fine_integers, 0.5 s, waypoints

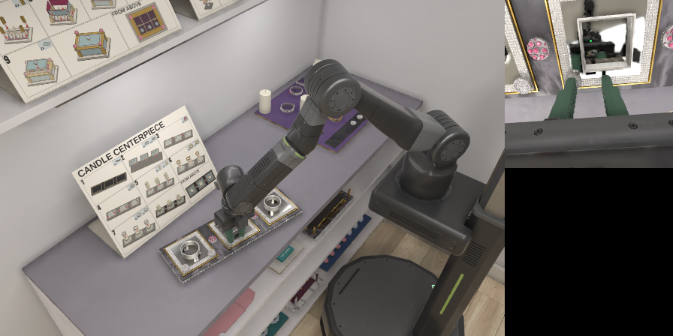R 421 465 45, 0 0 -100, -24 -97 0, 31. Base. Camera -157 1075 1107, 47 -56 -68, -77 -64 -1
42094,46495,4493,-31184,3791,37,3070,0,0,0

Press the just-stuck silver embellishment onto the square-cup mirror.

42220,46217,5791,-31200,3803,45,3094,-1,14,1
